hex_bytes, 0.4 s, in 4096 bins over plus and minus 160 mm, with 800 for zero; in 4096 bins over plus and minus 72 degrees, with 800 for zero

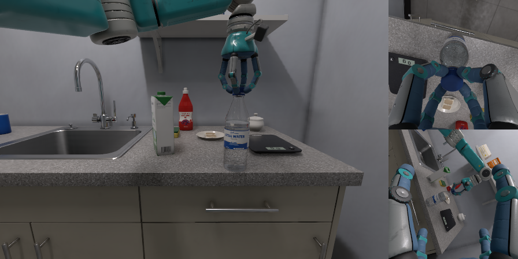R 230 -113 38, -59 7 80, 76 -26 59, 126, tips 0 -73 123, 72 0 123, 0 72 123, -72 0 123. L 112 -4 449, 3 100 2, -53 3 -85, 24, tips 0 16 120, 18 0 121, 0 -21 121, -19 0 120. Camera 208, 0 22 98, 100 0 0

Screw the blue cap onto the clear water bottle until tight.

8008008008008008000008008008008008008008008008008008008008058017F2800800800EE280081B81C8268268288007D982E7DD826830
